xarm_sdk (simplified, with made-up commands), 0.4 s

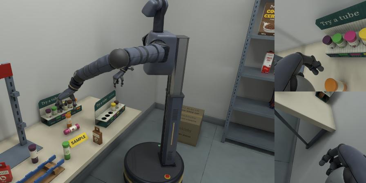R 321 -300 843, 0 0 -100, 83 57 0, 34, tips 15 13 124, 15 80 125, 7 43 75, -10 40 66, -21 39 59. L 609 295 933, -9 7 -99, -100 -4 8, 60, tips 15 -9 125, 24 -84 126, 7 -84 125, -10 -40 66, -21 -39 59. Base. Camera 285 1366 1502, -7 -92 -39, -100 7 4
right.set_servo_cartesian([320.7, -300.4, 842.7, -179.9, 0.0, 124.4])
right.set_gripper_position(298)
right.move_thumb(15.5, 13.0, 124.4)
right.move_index(15.3, 80.3, 124.9)
right.move_middle(6.5, 43.2, 74.5)
right.move_ring(-9.6, 39.8, 65.8)
right.move_little(-21.4, 39.2, 59.4)
left.set_servo_cartesian([608.6, 295.4, 933.4, 175.2, 4.0, -88.3])
left.set_gripper_position(529)
left.move_thumb(14.7, -9.2, 124.8)
left.move_index(23.8, -83.9, 125.7)
left.move_middle(6.7, -84.0, 125.3)
left.move_ring(-9.5, -40.3, 66.3)
left.move_little(-21.1, -38.8, 59.4)
base.move(0.0, 0.0, 0.0)

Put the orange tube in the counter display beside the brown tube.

right.set_servo_cartesian([320.6, -300.4, 842.7, -179.9, -0.1, 124.4])
right.move_thumb(15.6, 13.0, 124.4)
right.move_middle(6.6, 43.2, 73.8)
right.move_ring(-9.7, 39.9, 65.4)
right.move_little(-21.1, 39.3, 59.1)
left.set_servo_cartesian([611.3, 296.0, 921.9, 175.2, 4.0, -90.8])
left.set_gripper_position(528)
left.move_thumb(14.7, -9.5, 124.8)
left.move_index(23.7, -83.7, 125.7)
left.move_middle(6.6, -84.1, 125.2)
left.move_ring(-9.6, -40.4, 66.4)
left.move_little(-21.0, -38.8, 59.2)
base.move(0.1, 0.0, 0.0)
